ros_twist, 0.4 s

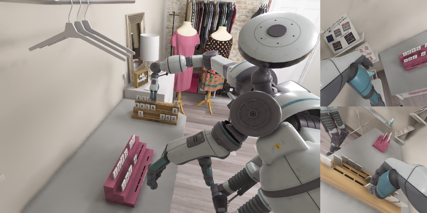R 565 -695 167, -2 -12 -99, 20 97 -12, 2, tips 22 46 153, 30 68 154, 5 69 154. L 459 380 495, -1 -1 -100, -100 1 1, 119, tips 21 14 152, 30 -130 154, 6 -130 154. Base. Camera 529 699 894, -1 -87 -50, -100 -2 5

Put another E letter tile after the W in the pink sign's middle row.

right_twist: {linear: {x: 0.000, y: 0.002, z: 0.033}, angular: {x: 0.00, y: 0.00, z: 0.00}}
right_gripper: {position: 0.001}
right_thumb: {thumb_x: 0.000, thumb_y: 0.000, thumb_z: 0.000}
right_index: {index_x: 0.000, index_y: 0.000, index_z: 0.000}
right_middle: {middle_x: 0.000, middle_y: 0.000, middle_z: 0.000}
left_twist: {linear: {x: 0.000, y: 0.000, z: 0.000}, angular: {x: 0.00, y: 0.00, z: 0.00}}
left_gripper: {position: 0.119}
left_thumb: {thumb_x: 0.000, thumb_y: 0.000, thumb_z: 0.000}
left_index: {index_x: 0.000, index_y: 0.000, index_z: 0.000}
left_middle: {middle_x: 0.000, middle_y: 0.000, middle_z: 0.000}
cmd_vel: {linear: {x: 0.000, y: 0.000}, angular: {z: 0.000}}
